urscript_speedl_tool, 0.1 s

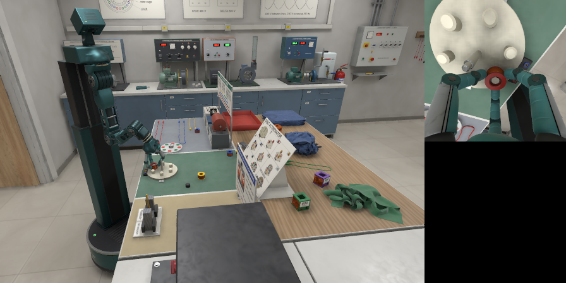R -344 713 1214, 0 100 0, -100 0 -5, 37, tips 0 -27 152, 24 14 152, -22 13 153. Base. Camera 752, 0 42 91, 100 1 0

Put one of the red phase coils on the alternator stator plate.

speedl(in_tool([0.000, -0.009, -0.061, 0.00, 0.00, 0.00]), a=5)
rq_move(187)
set_thumb([0.000, -0.019, 0.002])
set_index([0.000, 0.000, 0.000])
set_middle([0.000, 0.000, 0.000])
set_base([0.000, 0.000, 0.00])
